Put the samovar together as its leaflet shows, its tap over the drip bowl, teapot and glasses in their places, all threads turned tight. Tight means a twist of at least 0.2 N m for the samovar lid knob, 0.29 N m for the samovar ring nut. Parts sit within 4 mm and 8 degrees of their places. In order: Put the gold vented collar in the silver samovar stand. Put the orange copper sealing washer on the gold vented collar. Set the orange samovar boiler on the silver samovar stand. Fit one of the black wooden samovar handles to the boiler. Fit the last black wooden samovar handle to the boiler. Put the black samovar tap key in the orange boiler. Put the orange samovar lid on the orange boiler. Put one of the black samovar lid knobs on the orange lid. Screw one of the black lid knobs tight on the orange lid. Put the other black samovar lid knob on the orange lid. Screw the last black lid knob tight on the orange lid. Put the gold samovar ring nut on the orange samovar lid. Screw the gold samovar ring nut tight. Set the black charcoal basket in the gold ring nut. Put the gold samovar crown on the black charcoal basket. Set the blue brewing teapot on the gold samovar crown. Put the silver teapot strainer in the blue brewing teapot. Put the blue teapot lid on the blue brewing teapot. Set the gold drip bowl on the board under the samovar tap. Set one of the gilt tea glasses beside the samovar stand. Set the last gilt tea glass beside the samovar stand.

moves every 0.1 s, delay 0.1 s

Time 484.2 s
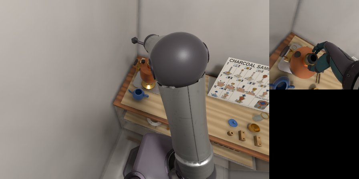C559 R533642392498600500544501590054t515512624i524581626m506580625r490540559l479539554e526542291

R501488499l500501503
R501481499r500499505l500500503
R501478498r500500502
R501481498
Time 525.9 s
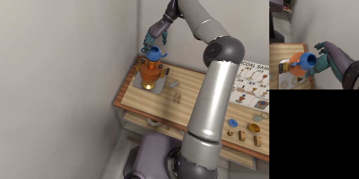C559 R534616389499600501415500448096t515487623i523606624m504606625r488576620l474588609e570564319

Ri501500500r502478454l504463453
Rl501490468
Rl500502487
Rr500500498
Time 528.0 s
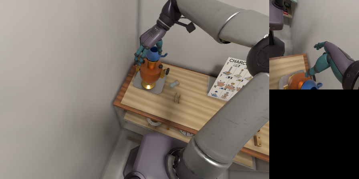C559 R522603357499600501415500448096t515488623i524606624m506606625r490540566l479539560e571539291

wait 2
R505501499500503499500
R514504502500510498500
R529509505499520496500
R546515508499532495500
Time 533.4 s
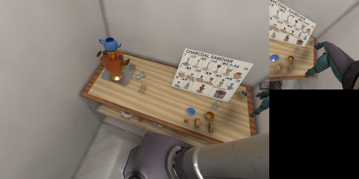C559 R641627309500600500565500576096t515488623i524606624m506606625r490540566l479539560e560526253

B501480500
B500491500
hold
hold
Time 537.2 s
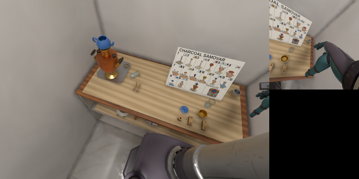C559 R641627310500600500565500576096t515489623i524605624m506606625r490540566l479539560e561526253

R533530539t500506500i500493500m500488500
R541536546t500503500i500497500m500495500
R545541549t499500500i500501500m501500500
R547545548t500507500i500495500m500499500
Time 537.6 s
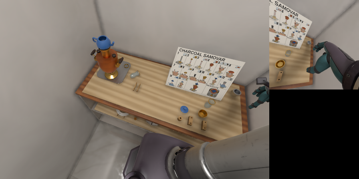C559 R651635321499600500565501576075t515502624i524592625m506592625r490540566l479539560e577530261

R547547547t499500500i500501500m501500500
R547549546t500508500i500498500m500495499r500500499l500500499
R545551546t500498500i500501500m500498500r500500501l500500501
R544553545r500500501l500500501
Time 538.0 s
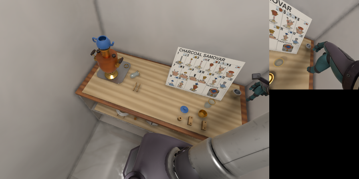C559 R666651338499600499565501576071t515505625i524590626m507591625r490540566l479539559e596542275

R543553544r500500501
R542554545
R541554543l500500499
R537553540
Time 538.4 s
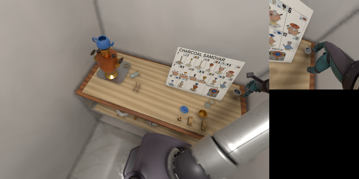C559 R681669353499600499565501576071t515504625i524590626m506590625r490540566l479539560e610562289

R533550535
R525542527
R517533519
R509520510
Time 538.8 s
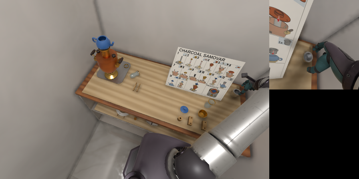C559 R692686366499600499565501576071t515504625i524590626m506590625r490540566l479539559e618585300

hold
hold
hold
hold
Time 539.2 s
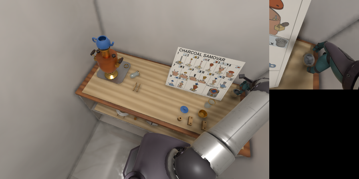C559 R695692368500600500565500576071t515504625i524590626m506590625r490540566l479539559e619592302

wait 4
R498499500
hold
hold
R498498500
hold
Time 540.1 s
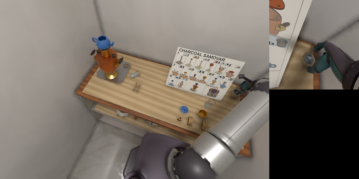C559 R695692369500600500565500576071t515504625i524590626m506590625r490540566l479539559e619592302

hold
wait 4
R500503499
R501508498
R501513498500501500500
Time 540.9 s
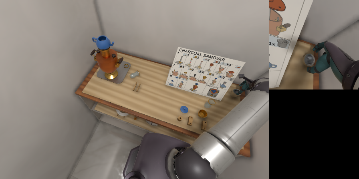C559 R695692369500600500565500576071t515504625i524590626m506590625r490540566l479539559e619592302

R500516498
R499516499
R499513499
R499508499
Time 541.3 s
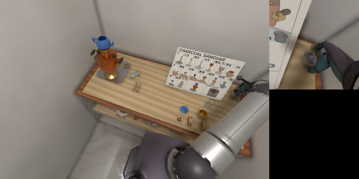C559 R695697368500600500566500575071t515504625i524590626m506590625r490540566l479539559e620596302

hold
hold
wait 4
Rt500504500i500496500m500495500
hold
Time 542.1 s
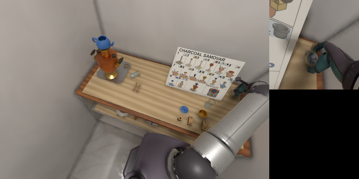C559 R695699368500600500566500575071t515504625i524590626m506590625r490540566l479539559e620598302

Ri500496500m500495500
Rt500504500i500496500m500495500
Ri500496500m500495500
Rt500503500i500496500m500495500
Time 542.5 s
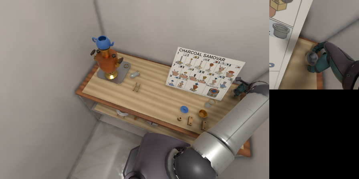C559 R695699368500600500566500575060t515508625i524585626m506583625r490540566l479539559e620598302

Rt500504500i500496500m500495500
Ri500495500m500495500
Rt500504500i500495500m500495500
Rt500504500i500495500m500499500
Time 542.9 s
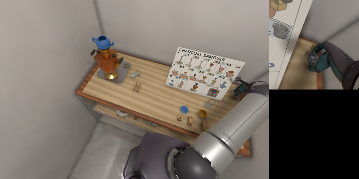C559 R695699368500600500566500575052t515512625i524579626m506578626r490540566l479539559e620598302

Rt500499500i500495500
Rt500504499i500498499m500497499
Rt501511499i499495499m500493498r500500497l500500498
Rt501519498i499493499m500491498l501500497
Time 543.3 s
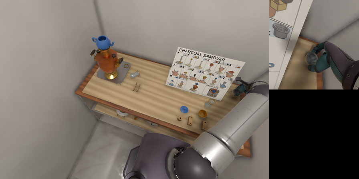C559 R695699368500600500566500575050t515511624i524577625m506577625r490540566l479539559e620598302

R499497499r500500497
R499492499t501519497i499491499m500491498r500500497l501501497
R499487499i499490499m500490498r500500497
R499484499r500500497l500500498
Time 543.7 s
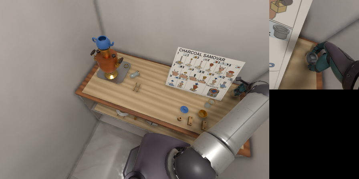C559 R695698368500600500566500575048t515514624i524577625m506576625r490540562l479540556e620597302

R499486500r500500497l500500498
hold
Rr500501497l500501498
hold
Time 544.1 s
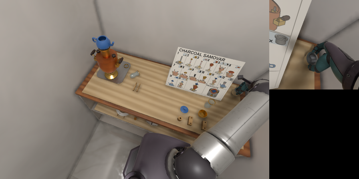C559 R695694368500600500566500575048t515513624i524577626m506576625r490540559l479540553e619594302

hold
Rr499501499l500501499
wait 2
R495490495500499499500r500501499l500501499
R490480490500498499500
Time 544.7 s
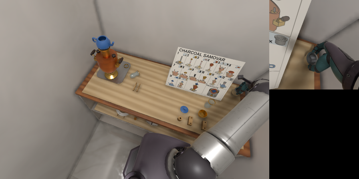C559 R695694368500600500566500575048t515513624i524577626m506576625r490541557l478541552e619594302

R480465483500496500500
R471456479500495500500
R460450477500492501500
R451449477500491501500
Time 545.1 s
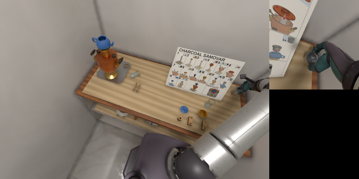C559 R689683363501600500563500578048t515513624i524577626m506576625r490542556l478542551e618581297

R442450481500489501500
R437452487500488501500e470444472
R432457495499486501500
R429462503499486501500
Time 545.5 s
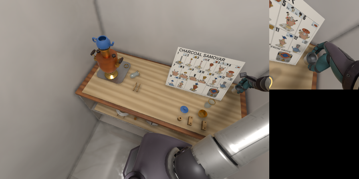C559 R670666357500600500553499585048t515513624i524577626m506576625r490542556l478542551e611560286

R428468512499486501500
R427472519500486501500
R427476525500486501500
R428479528499486501500
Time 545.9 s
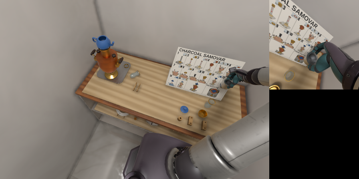C559 R647656361500600500538500592048t515513624i524577626m506576625r490542556l478542551e600547282

R429480530499487501500
R429479531500488501500
R429478529500490500500
R430476528500491500500
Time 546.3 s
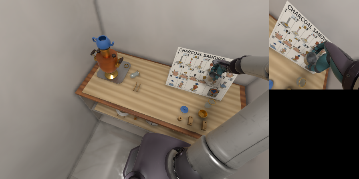C559 R623649371500600499524501597048t515513624i524577626m506576625r490542556l478542551e588541283

R430475526500494500500
R431474525500496501500
R435474521
R441476518500499500500
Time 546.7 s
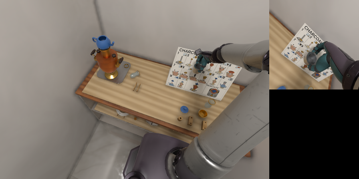C559 R599641380499600499517501599048t515513624i524577626m506576625r490542556l478542551e574537286

R453479513
R464483509
R479489505
hold
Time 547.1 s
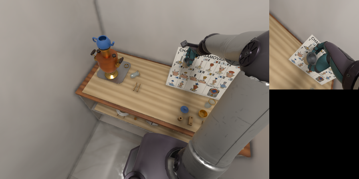C559 R583634384500600499517501599048t515513624i524577626m506576625r490542556l478542551e563534286

hold
hold
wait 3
R502500498
hold
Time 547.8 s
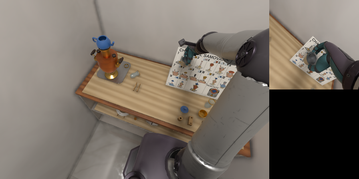C559 R582634385500600499516501599048t515513624i524577626m506576625r490542556l478542551e561534286

hold
hold
hold
B500503500
B499511500
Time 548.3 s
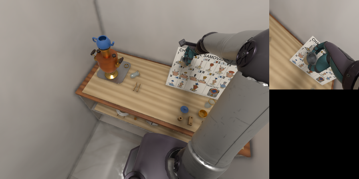C559 R582634385500600499517501599048t515513624i524577626m506576625r490542556l478542551e561534286

B499522500
R497499499 B498533500
B498544500
B497553500
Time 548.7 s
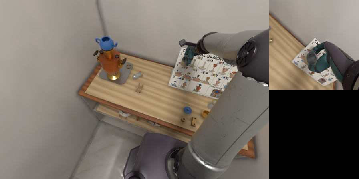C559 R582634385499600499516501599048t515513624i524577626m506576625r490542556l478542551e560534286

B497559500
B496564500
B496567500
B496567500
